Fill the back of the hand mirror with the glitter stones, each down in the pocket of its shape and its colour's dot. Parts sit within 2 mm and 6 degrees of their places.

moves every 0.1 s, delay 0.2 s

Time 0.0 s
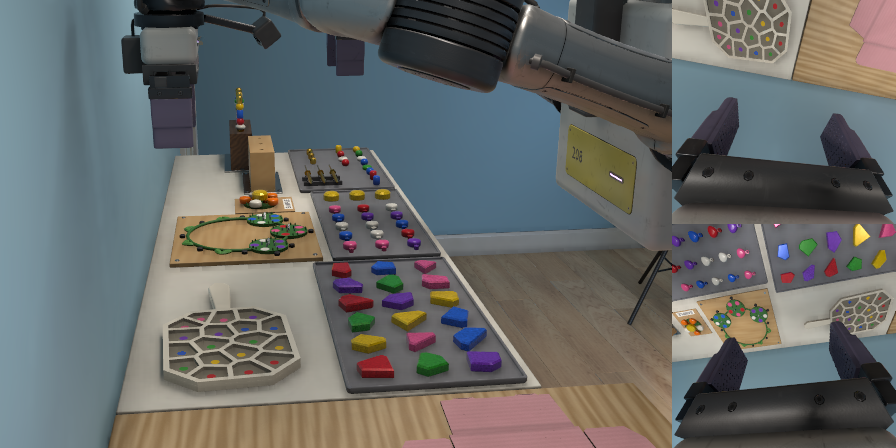C518 R506546577500600500513500401094e531515653 L461550483500600500512500401094e526517436

hold
R500497500 L500497500
R500490500e500491500 L500490500e500491500
R500482500e500482500 L500482500e500482500
R499477500e500477500 L499476500e500477500
R500477500e500478500 L500477500e500477500
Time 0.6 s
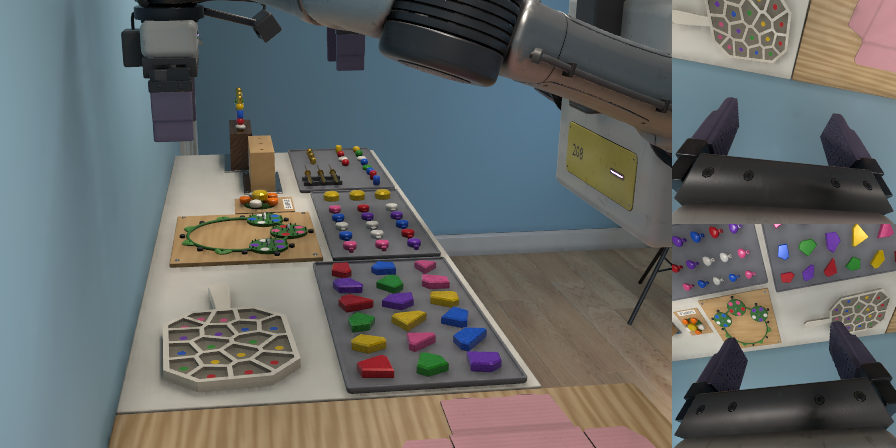C518 R506544577500600500513500401094e532514653 L461549483500600500512500401094e526515436

R500480500e500479500 L500480500e500479500
R500488500e500485500 L500488500e500485499
hold
hold
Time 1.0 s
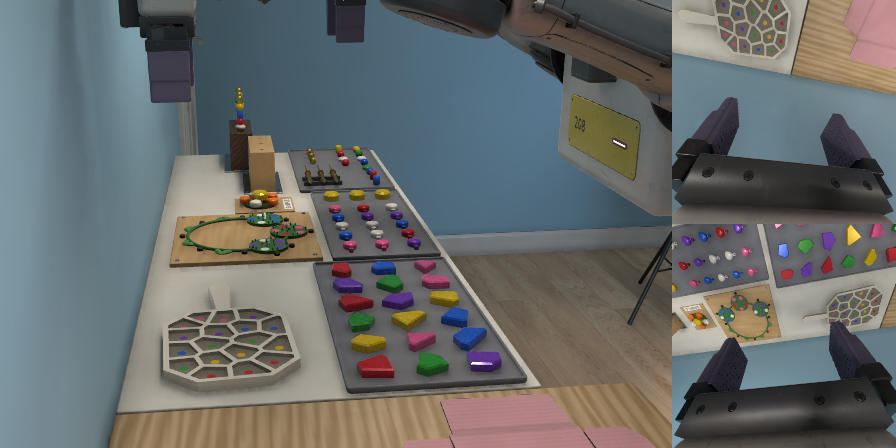C518 R506534577500600500513500401094e532504653 L461538483500600500512500401094e526506436

hold
hold
R500499500
B500502499
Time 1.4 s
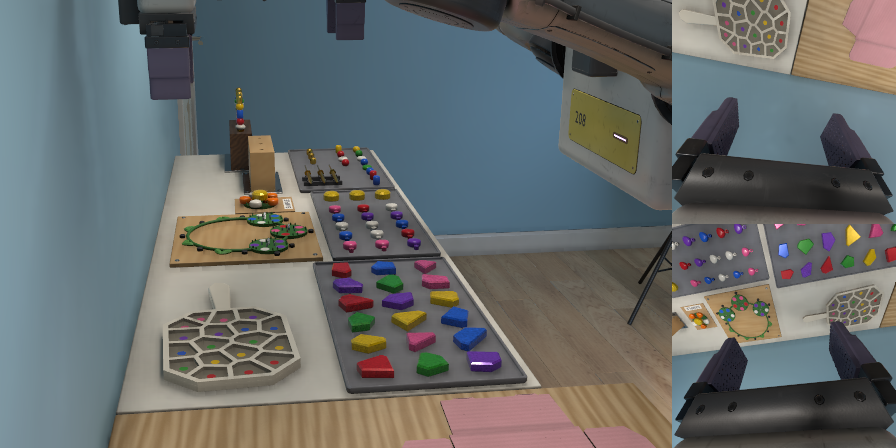C518 R506534577500600500513500401094e531503653 L461538483500600500512500401094e526504436

B500511494
B500523486
B500536478
B500548472
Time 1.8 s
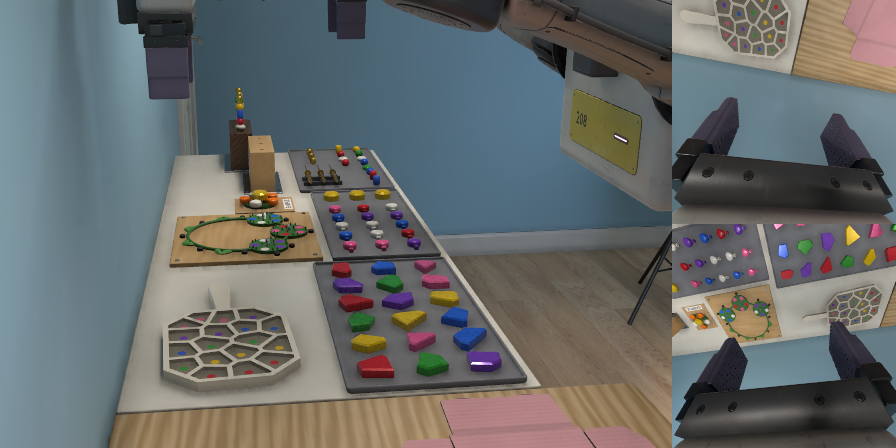C518 R507533576500600500511500401094e533503652 L460538483500600500511500401094e526504435

B499557467
B497562463
B495565462
B493564462
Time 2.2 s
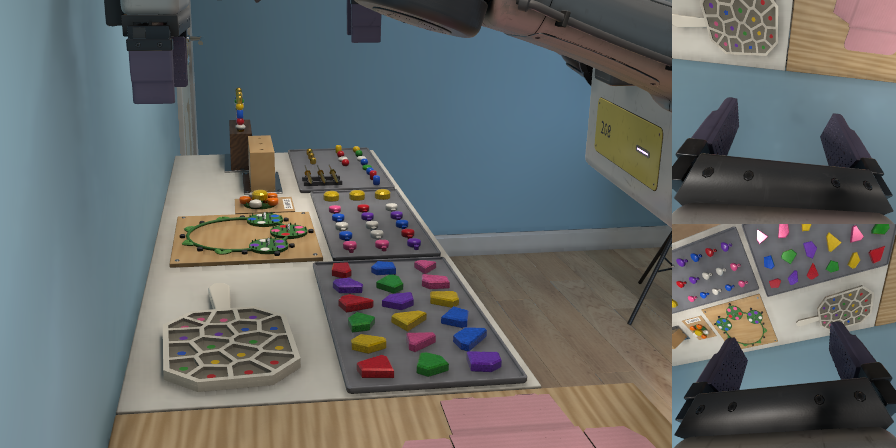C518 R512533565500600500504500400094e544503639 L459538476500600500504500400094e521504423

B492561464
B491555467
B491546472
B492535477
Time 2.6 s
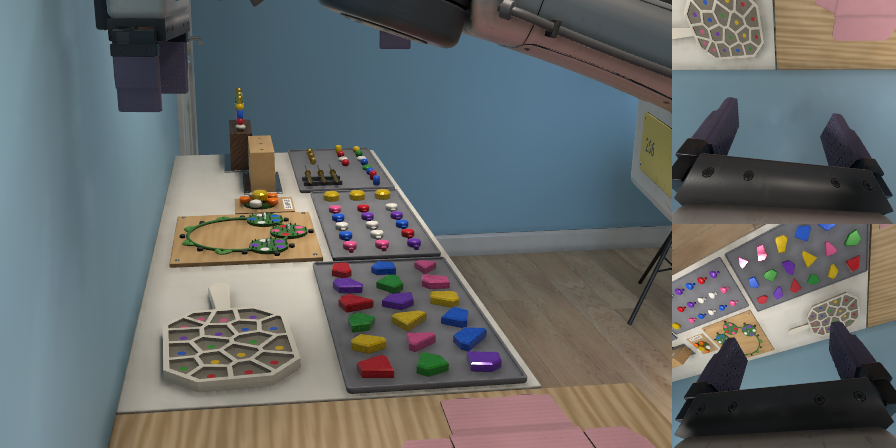C518 R524534547500600500492500400094e562503619 L460538464500600500492500400094e515504407

B495523485
B498511493
hold
hold
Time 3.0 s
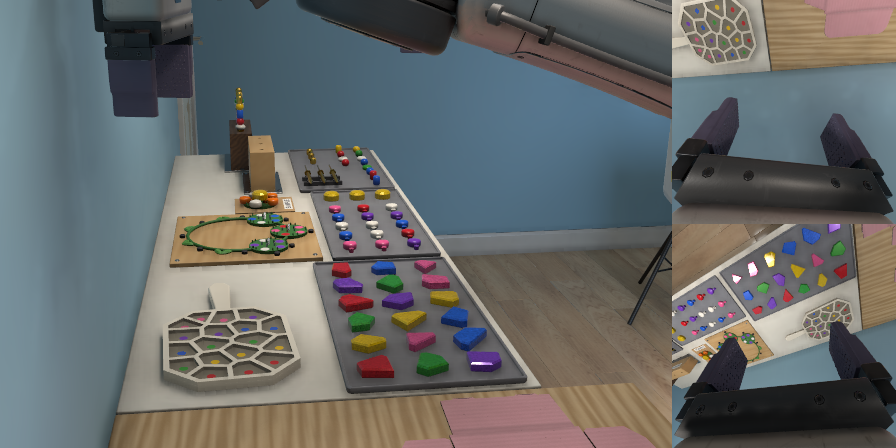C518 R529534538500600500486500401094e573503606 L461538460500600500486500401094e511504398

hold
hold
hold
hold
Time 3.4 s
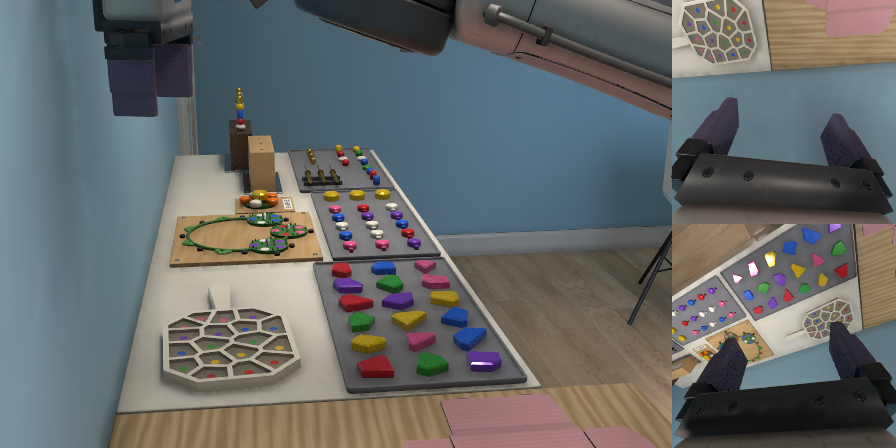C518 R529533539500600500486500401094e574503605 L460538460500600500486500401094e511504397

R501512500500500500460
R501525501500501500460
R504535502500503500460
R506539503500504500500
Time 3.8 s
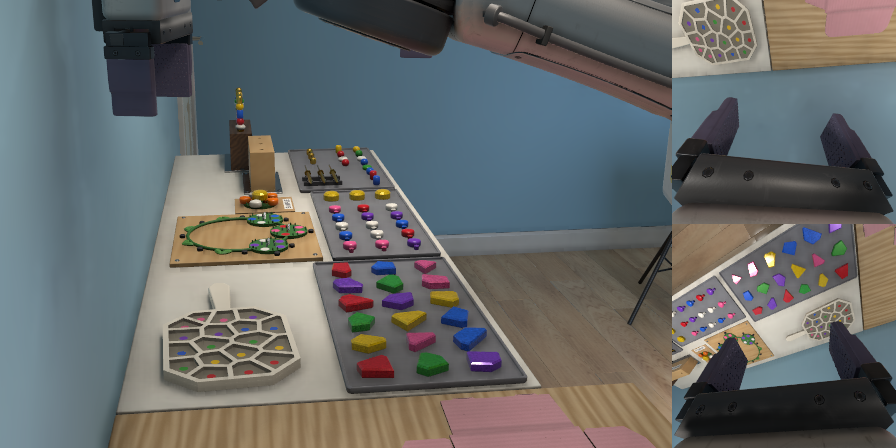C518 R529537539500600500486500401094e574504606 L460538460500600500486500401094e511504397

R507543504500505500500e505517508
R506546504500506500460e505517508
R507549504500506500463e503520507
R507550503500505500500e502523507
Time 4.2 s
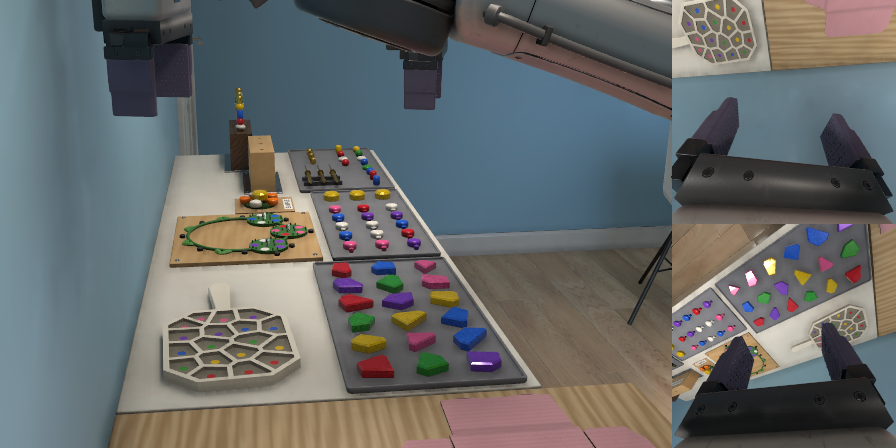C518 R532554540500600500479500402073e575511609 L460538460500600500486500401094e511504397

R507550504500505500500e502523506
R507550504500505500500e502524506
R507549504500506500500e501522504
R507548503500506500500e501521504
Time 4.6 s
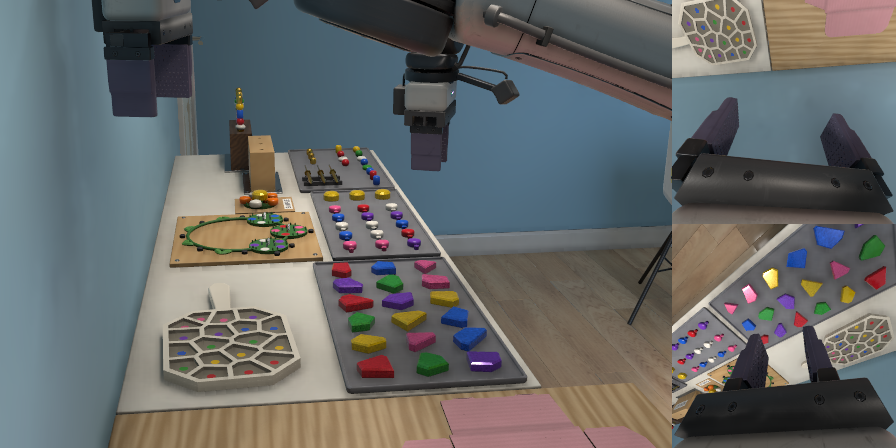C518 R534573541500600500473500404042e575520611 L460538460500600500486500401094e511504397

R507544503500505500500e500519502
R507542504500505500500e501520502
R507539504500506501500e502519502
R508536504500506501500e502516502
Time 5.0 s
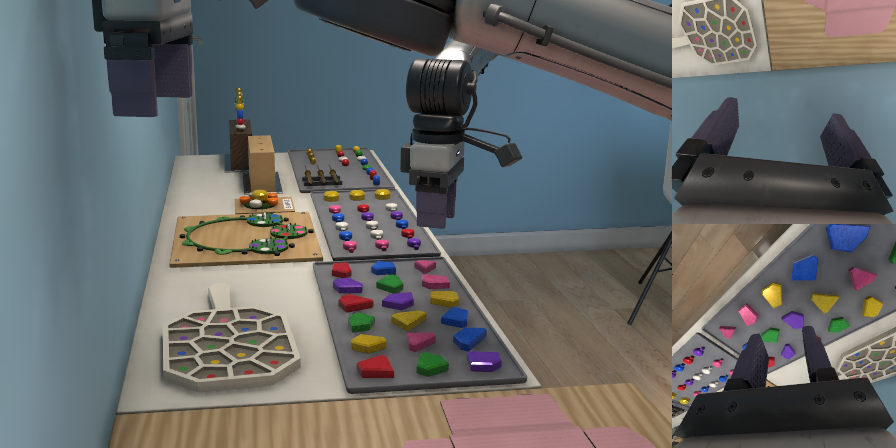C518 R538595543500600500464500407041e576529613 L460538460500600500486500401094e511504397

R507530504500505500500
R506527504500505500500
R506523503500505500500
R505520502
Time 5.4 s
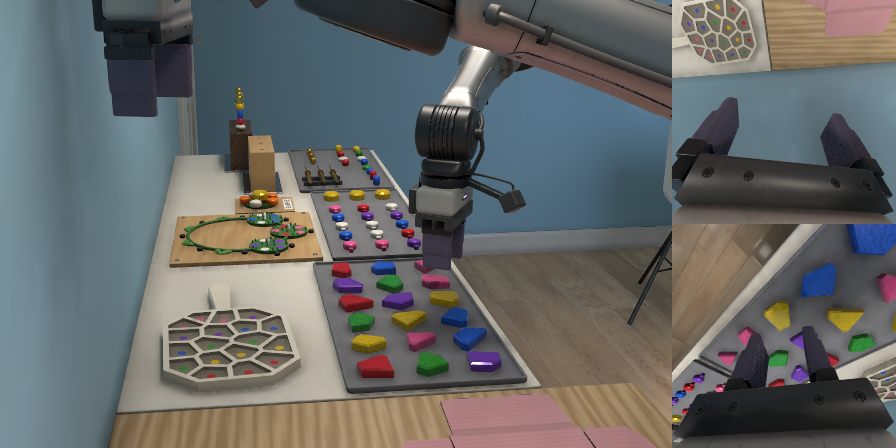C518 R540610545500600500457500410041e576536613 L460538460500600500486500401094e511504397

R503515502500502500500
R501511501
R500507500
R499504500
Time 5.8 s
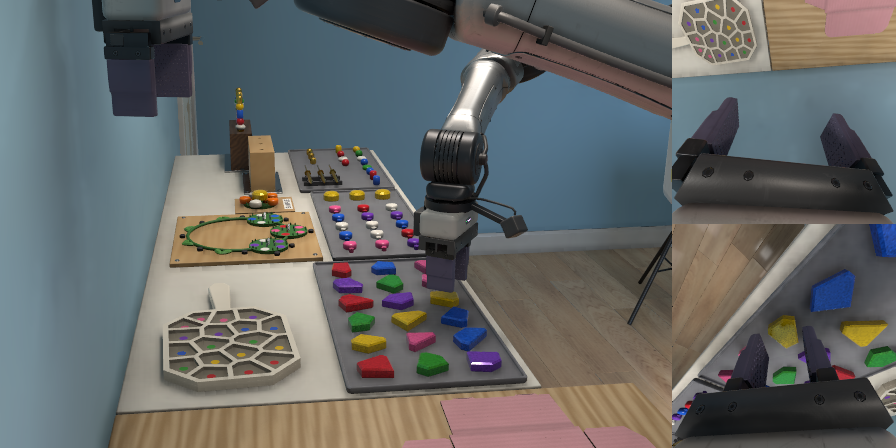C518 R542618545500600500453500412041e577541613 L460538460500600500486500401094e511504397

hold
hold
hold
R501506500
R501511501
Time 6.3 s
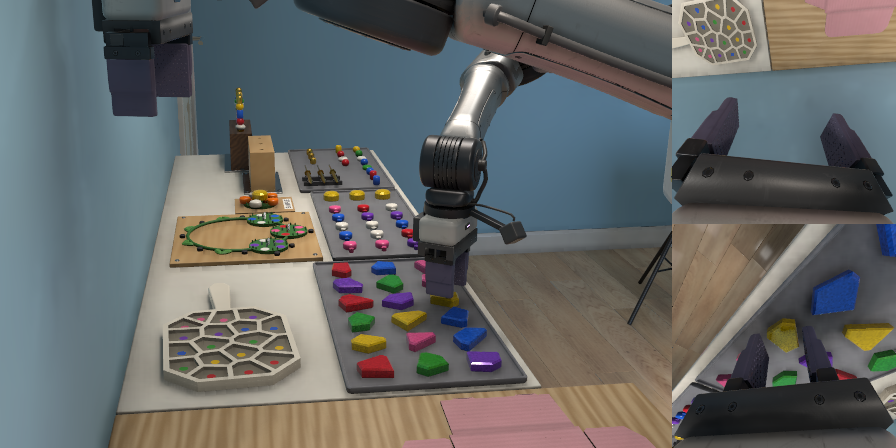C518 R542619546500600500452500412041e576542613 L460538460500600500486500401094e511504397

R501509501
R500504500500500501487
R500502500
R500501500500499500500
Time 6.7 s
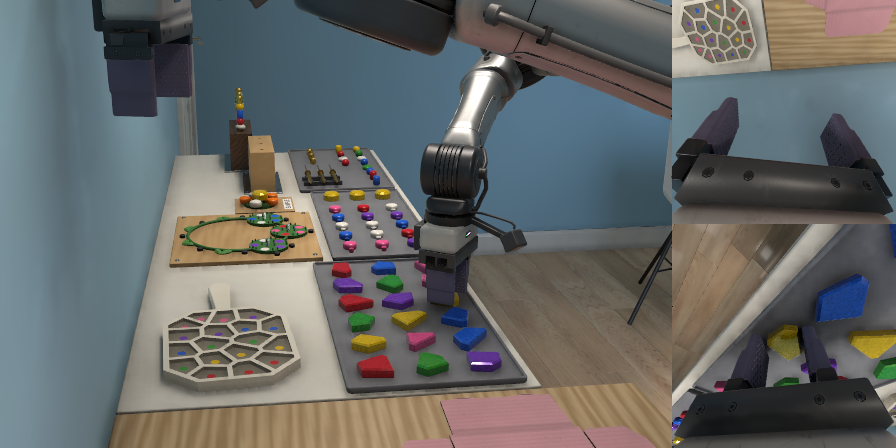C518 R542622546500600500452500412041e576543613 L460538460500600500486500401094e511504397

R500500500
hold
hold
hold
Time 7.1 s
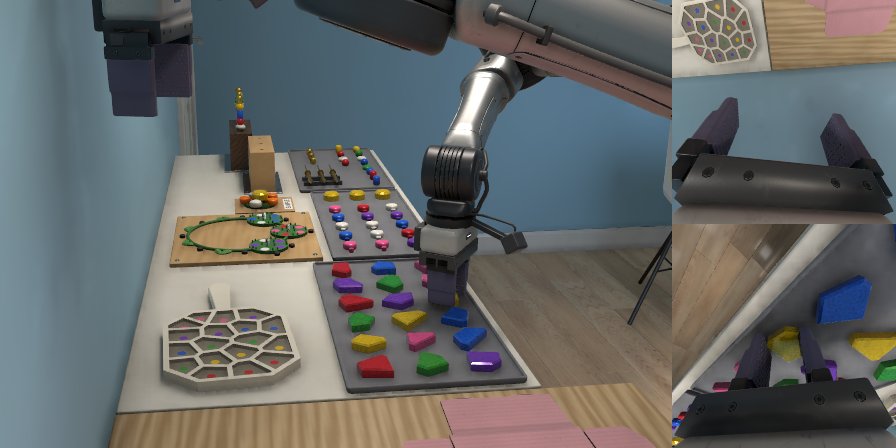C518 R542623546499600500453500412034e576544613 L460538460500600500486500401094e511504397

R500500500500500500492
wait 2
R500493500
R498486499
R490482494500502500500
R480481487500504500500e480489491
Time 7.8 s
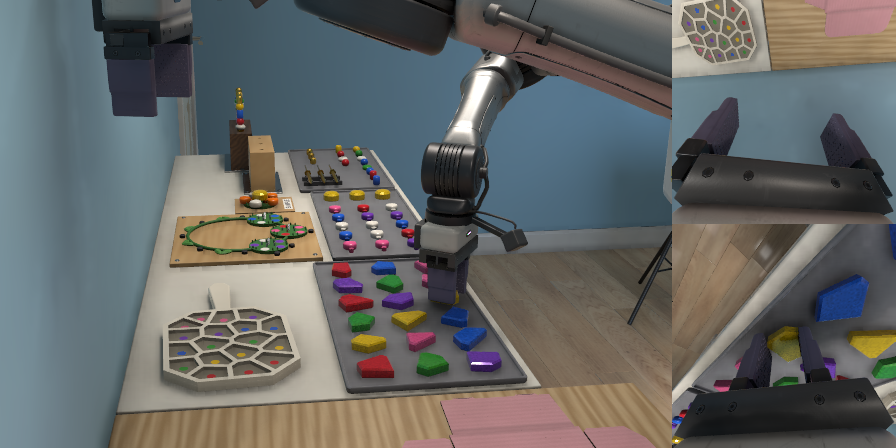C518 R542621546499600500453500412033e576543613 L460538460500600500486500401094e511504397

R465484477500506500500e464492481
R453489469500509500500e454495473
R447494465500510500500e450499465
R446497464500510500500e453499463
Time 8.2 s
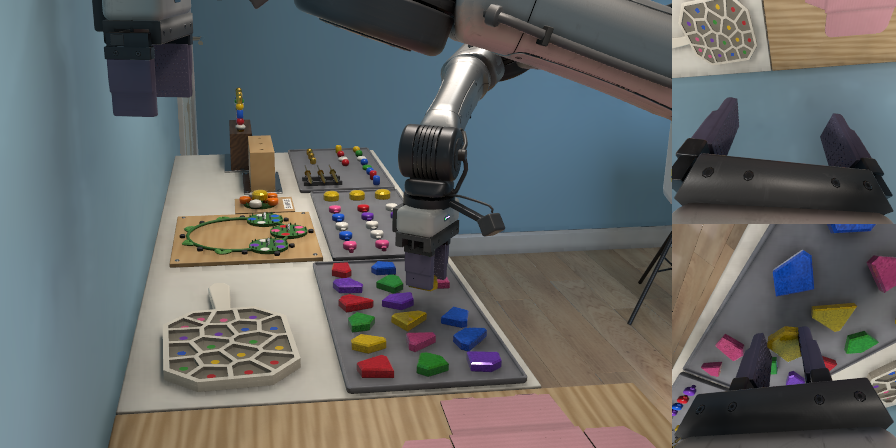C518 R534614541499600500449500414033e568540609 L460538460500600500486500401094e511504397

R446500465499510500500e457504460
R447500465499510501500e462504460
R447500465500510501500
R446501465500510501500
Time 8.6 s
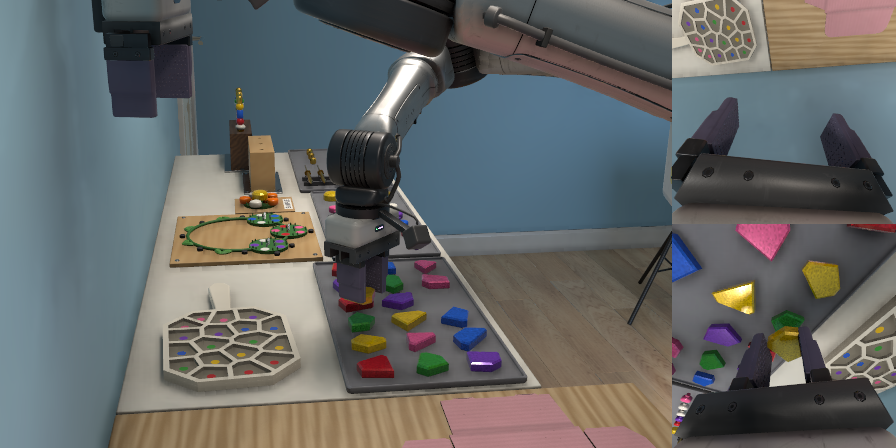C518 R512613526501600500436500423033e548540593 L460538460500600500486500401094e511504397

R446503465500509500500
R448504466500509501500
R456507471500508501500
R466508478500506501500
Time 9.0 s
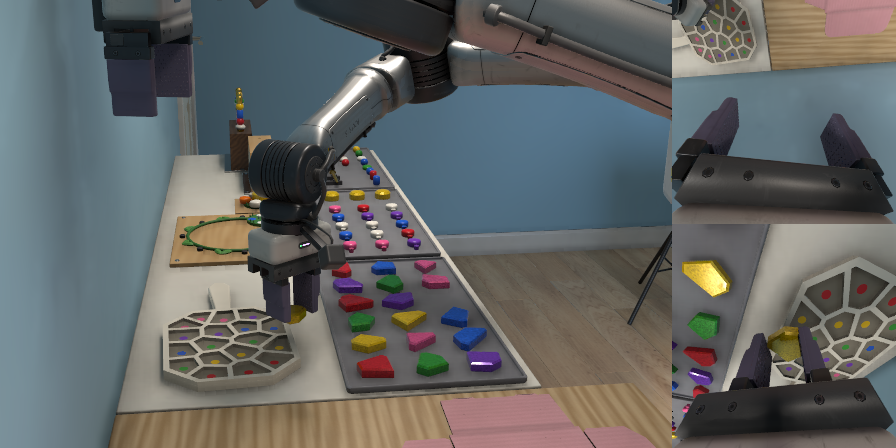C518 R489613511501600500426500433033e534542574 L460538460500600500486500401094e511504397

R481509489500504501500
R492508497
R498506501
R500503501
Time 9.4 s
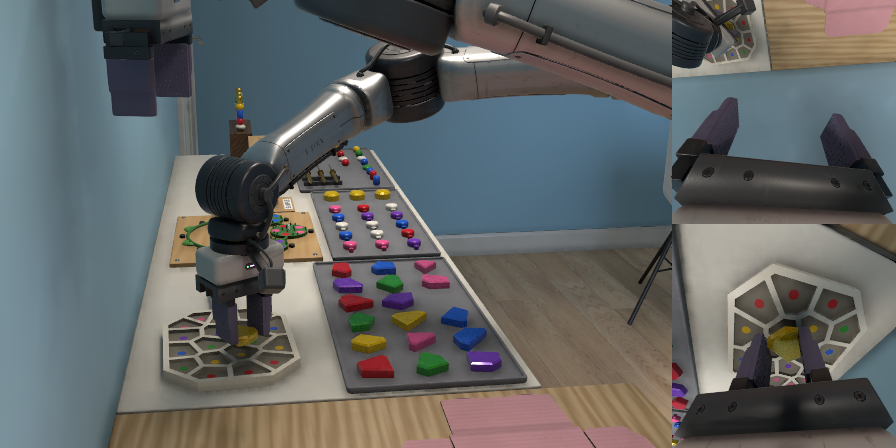C518 R474616501500600500420500440033e527546559 L460538460500600500486500401094e511504397

hold
hold
hold
hold
hold
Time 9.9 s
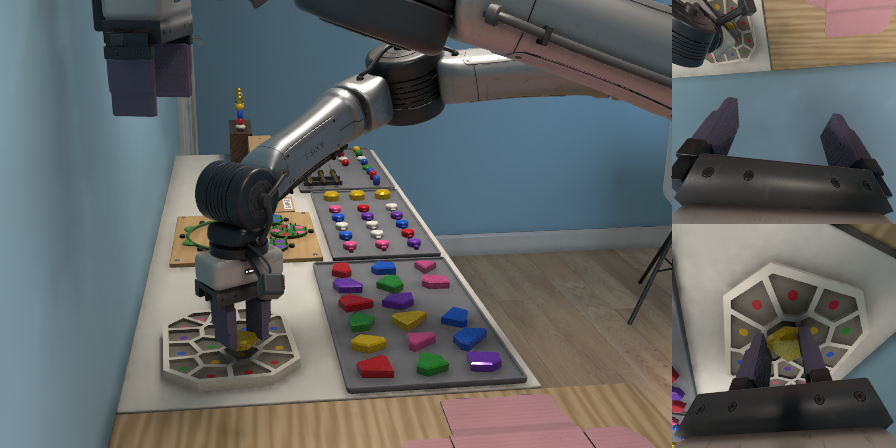C518 R474617501499600500420499440033e527547558 L460538460500600500486500401094e511504397

R500504501501500499500
R501507502
R501509501
R501507501
R500505500
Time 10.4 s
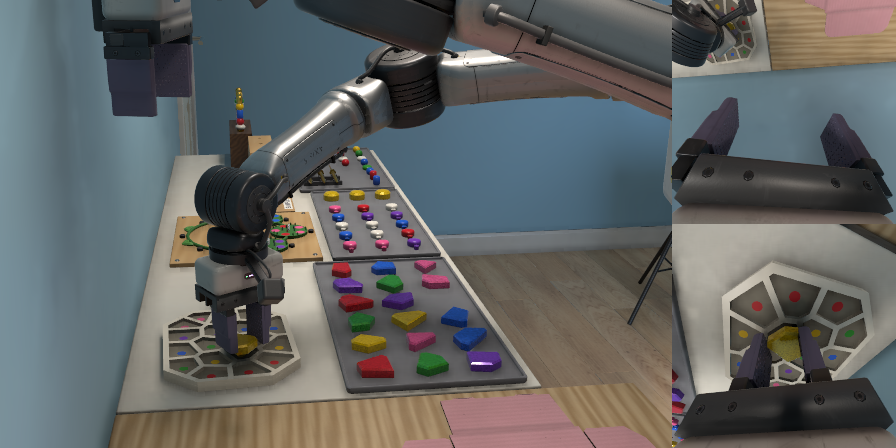C518 R474619501500600501420501440033e527548558 L460538460500600500486500401094e511504397

R500503500500500500510
R500502500500500500505
R500502500
hold
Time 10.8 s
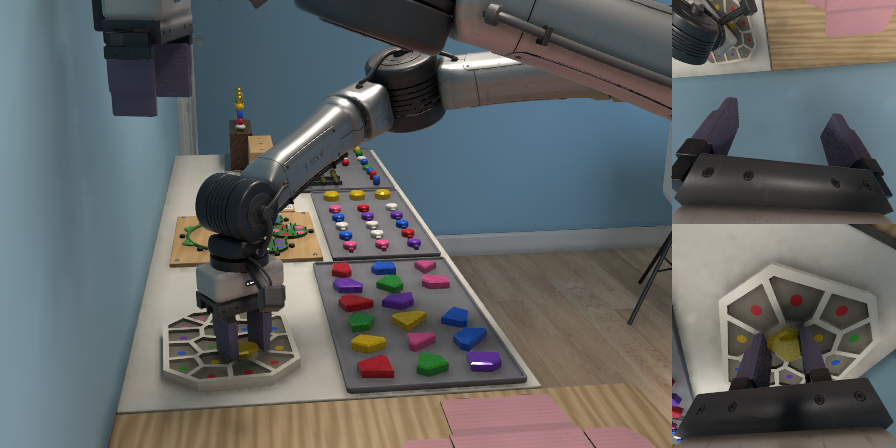C518 R474621501500600501420501440033e527549558 L460538460500600500486500401094e511504397

hold
hold
R500500500
hold
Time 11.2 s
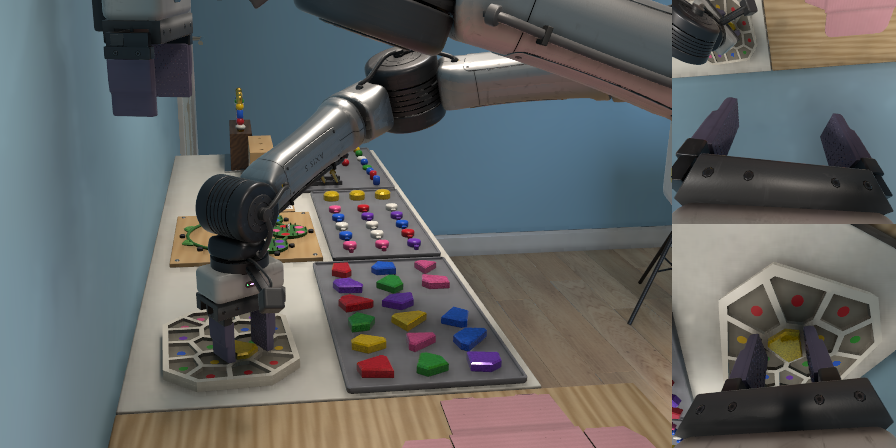C518 R474622501500600501420501440043e527550558 L460538460500600500486500401094e511504397

hold
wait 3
R500495500
R502490501500500500509
R510487507500497500500
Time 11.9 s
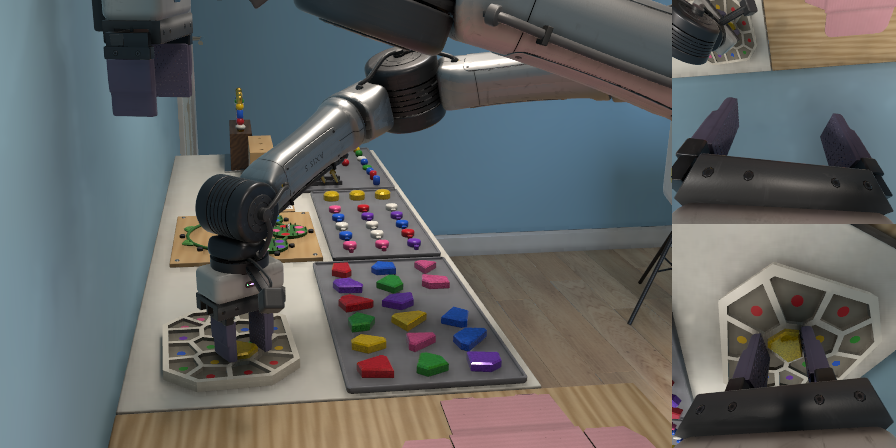C518 R474622501500600501420501440038e527550558 L460538460500600500486500401094e511504397

R521488514500494500500
R536490523500489500500
R548493531500485500500
R555498535500483500500e528488551
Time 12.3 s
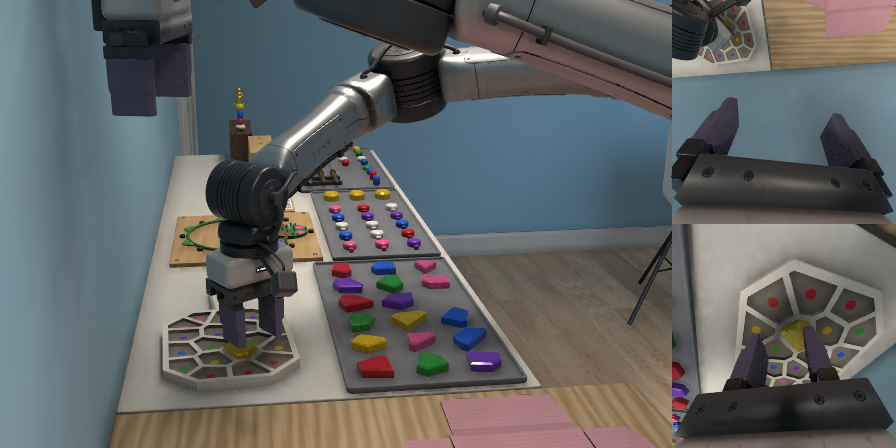C518 R477618503500600501422501438042e529546563 L460538460500600500486500401094e511504397

R555503534499484499500
R548506529499486499500
R537508522500489499500
R520507513500493500500
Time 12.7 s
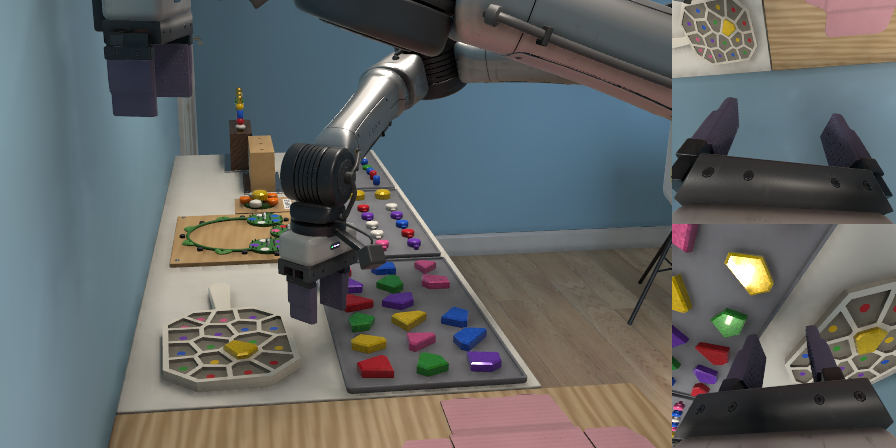C518 R500616518499600500439500421047e540542583 L460538460500600500486500401094e511504397

R508507505
R501504501
R500503500
hold
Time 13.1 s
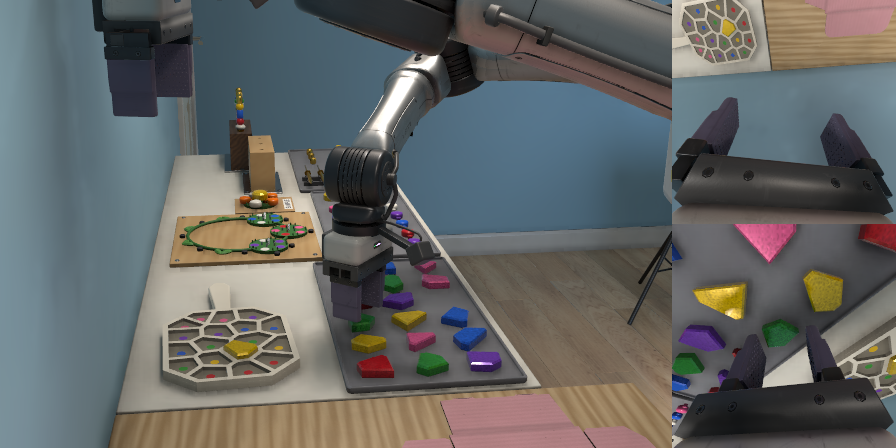C518 R510618524499600500448499415047e546543591 L460538460500600500486500401094e511504397

hold
hold
R500502500
R501504501501501500500
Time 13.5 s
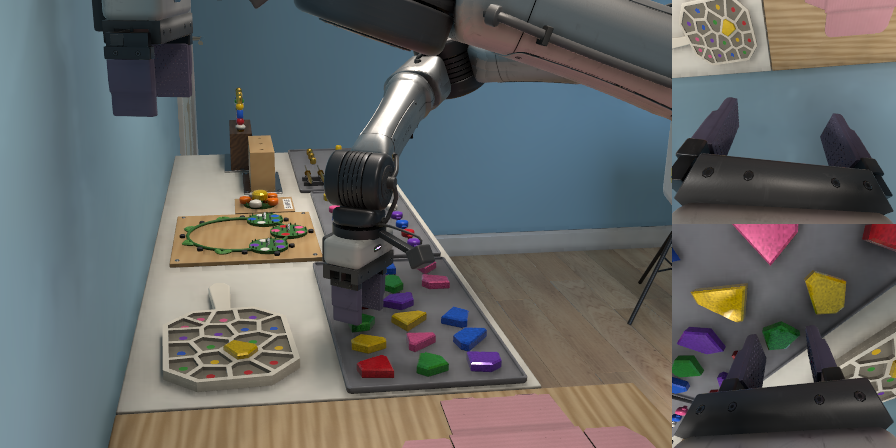C518 R510619524500600500448500415047e546543591 L460538460500600500486500401094e511504397

R501507501
R501507501
R500506501
R500503500500500500486
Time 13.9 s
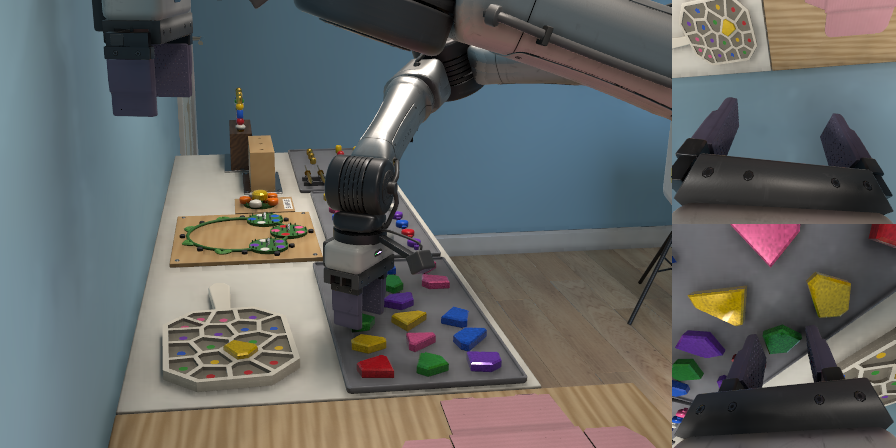C518 R510621524500600501447500415047e546544591 L460538460500600500486500401094e511504397

R500501500500501500500
hold
hold
hold
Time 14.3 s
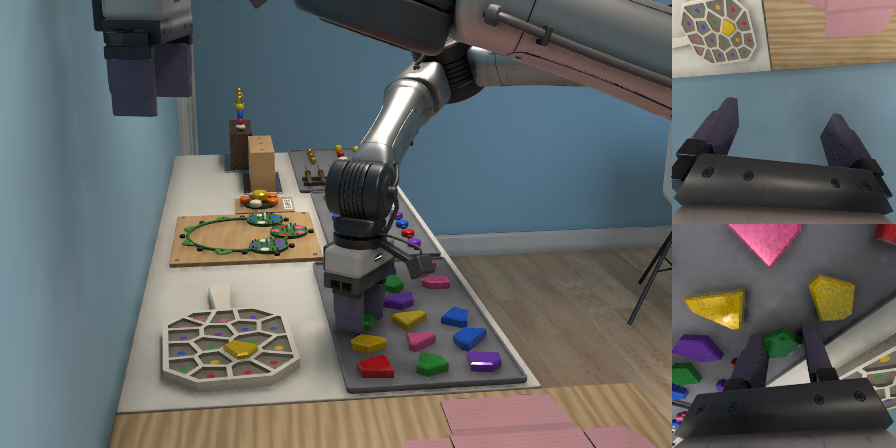C518 R511622524500600501446500416040e546545591 L460538460500600500486500401094e511504397

hold
R500500500500500500492
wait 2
R500493500
R498486499
R490482494500496500500
R481482488500492500500
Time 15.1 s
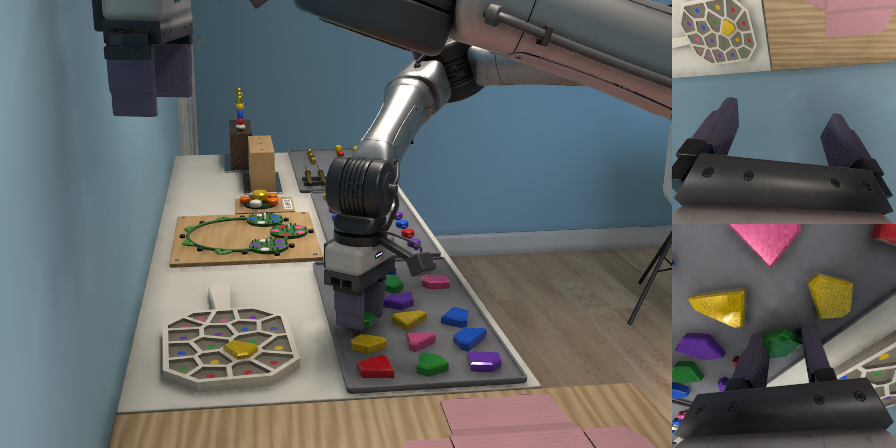C518 R511621524500600501446500416039e546545591 L460538460500600500486500401094e511504397

R468485479500486500500
R457489473500482500500
R451494469500479500500e471497458
R450498469500478500500
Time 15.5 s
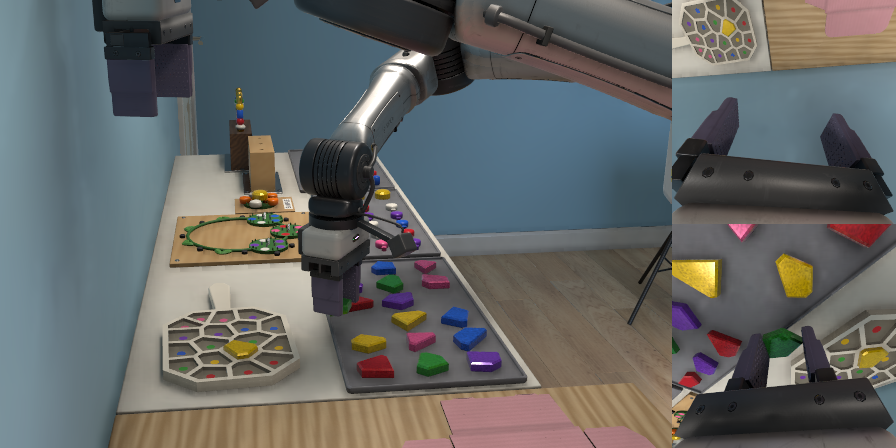C518 R500614518500600501459500409039e542541586 L460538460500600500486500401094e511504397

R450499469500478500500
R450501469499479501500
R449502468499479501500
R451505469500479501500
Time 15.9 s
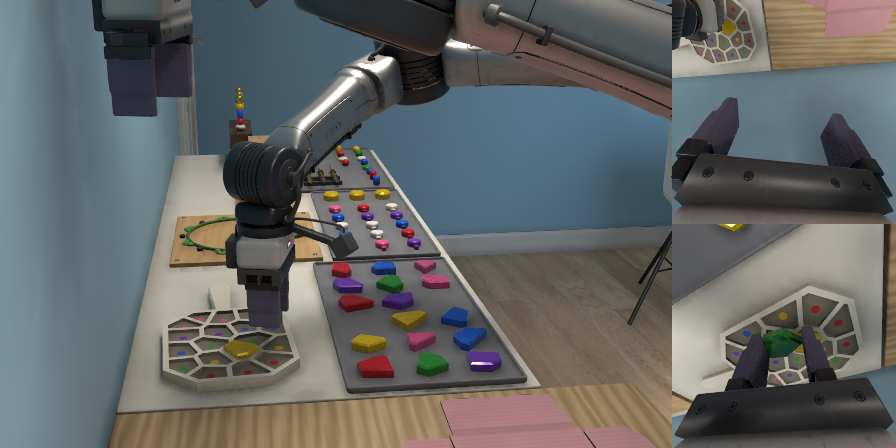C518 R479613505501600500490500401039e530542567 L460538460500600500486500401094e511504397

R459507474500482501500
R468508480500486501500
R482508490500492501500
R493507496
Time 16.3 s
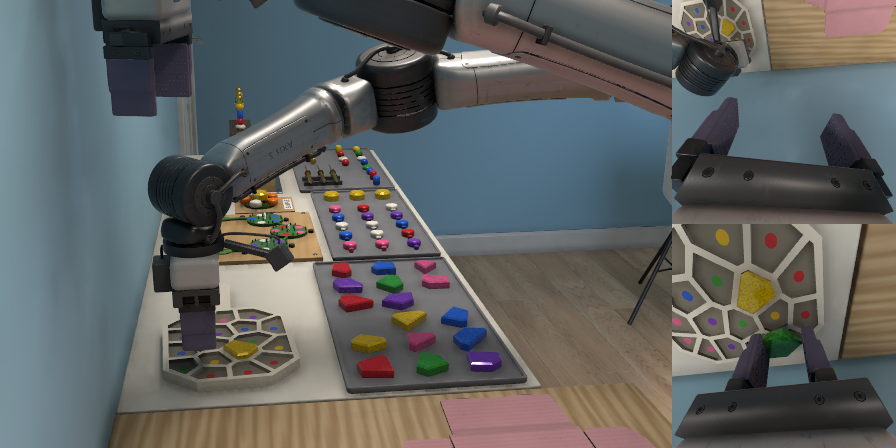C518 R460615493500600500518499402039e523547544 L460538460500600500486500401094e511504397

R498506501
hold
R500501500
hold
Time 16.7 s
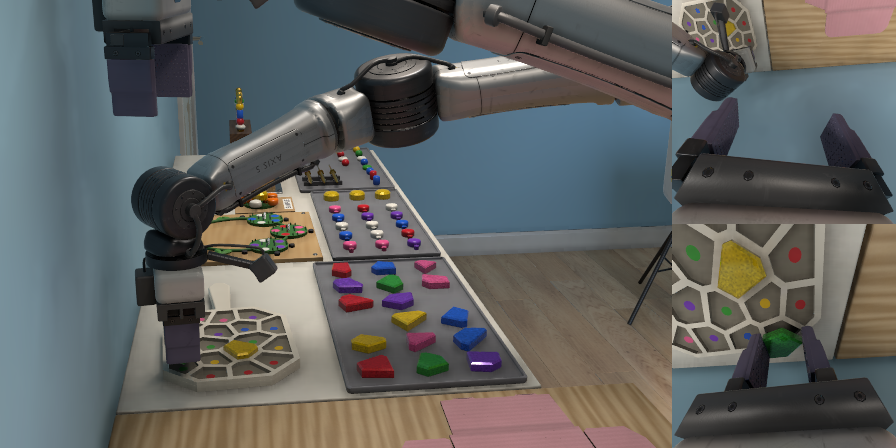C518 R457617492500600500522500402039e523550536 L460538460500600500486500401094e511504397

hold
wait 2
R500503501
R501507501500500499500
R501508500
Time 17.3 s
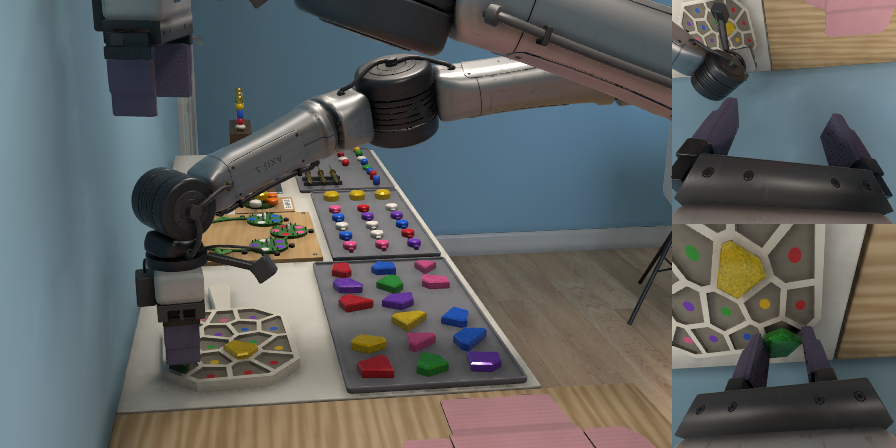C518 R457617491500600500522500402039e523550536 L460538460500600500486500401094e511504397

R500507499
R500505500
R500503501500500500510
R500502501500500500505
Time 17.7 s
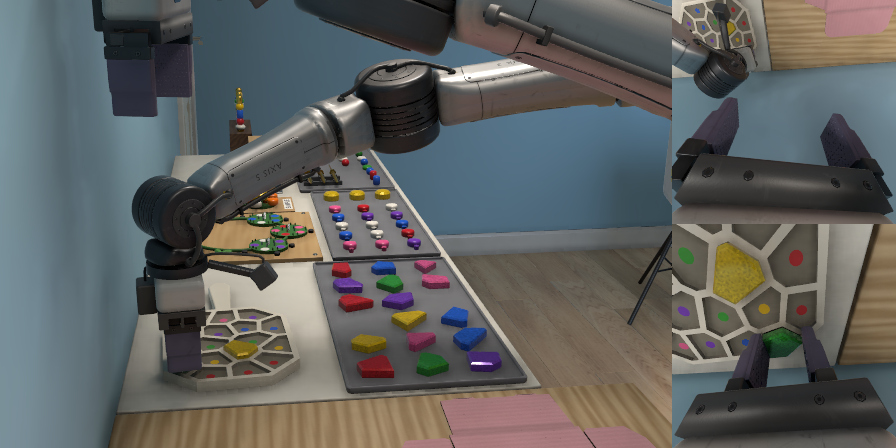C518 R457620492500600500522500402039e523552535 L460538460500600500486500401094e511504397

hold
hold
hold
hold
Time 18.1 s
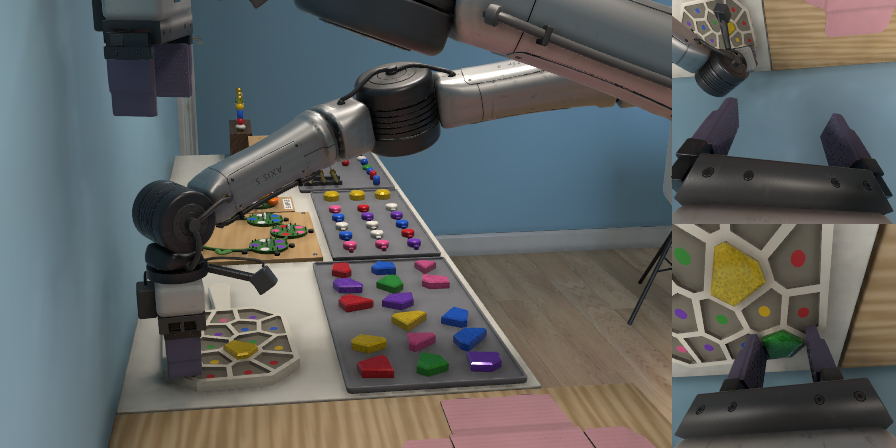C518 R457621492500600500522499402046e523552535 L460538460500600500486500401094e511504397

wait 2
R500496500
R502491500500500500495
R513488501500501500500
R526488501500503500500
